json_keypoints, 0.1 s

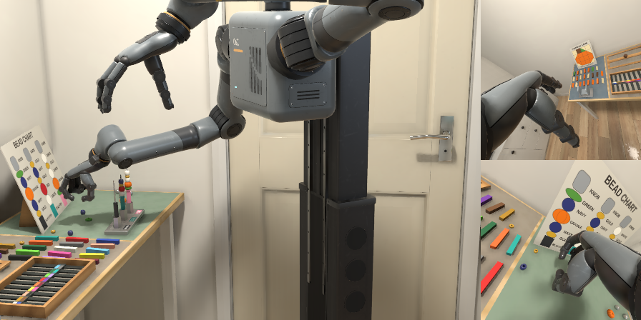R 488 -459 87, 6 -3 -100, 73 -68 6, 10, tips 18 28 108, 26 65 109, 6 44 75, -13 40 66. L 463 274 471, 6 -1 -100, -100 0 -6, 96, tips 17 13 122, 29 -106 123, 6 -107 125, -18 -107 121. Base. Camera 722 1416 639, -36 -90 -23, -93 38 -2
{"right": {"points": [480.2, -455.8, 206.5, 476.7, -448.6, 85.8, 498.7, -469.0, 87.7], "thumb": [17.6, 28.0, 107.7], "index": [25.6, 65.1, 108.8], "middle": [5.6, 43.9, 74.9], "ring": [-13.1, 40.3, 66.5]}, "left": {"points": [456.2, 275.6, 591.0, 405.6, 274.2, 467.8, 521.4, 274.0, 474.8], "thumb": [16.9, 12.6, 122.0], "index": [29.1, -106.0, 123.5], "middle": [5.6, -106.9, 124.6], "ring": [-18.0, -107.0, 121.0]}, "base": [0.0, 0.0, 0.000]}

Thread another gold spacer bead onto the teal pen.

{"right": {"points": [497.0, -451.7, 196.4, 494.3, -444.0, 75.8, 510.6, -469.4, 77.6], "thumb": [17.6, 28.2, 107.7], "index": [25.3, 64.9, 108.8], "middle": [5.6, 44.1, 74.5], "ring": [-13.1, 40.1, 66.3]}, "left": {"points": [456.8, 275.9, 590.8, 406.1, 274.5, 467.5, 521.9, 274.3, 474.5]}, "base": [0.0, -0.1, 0.000]}
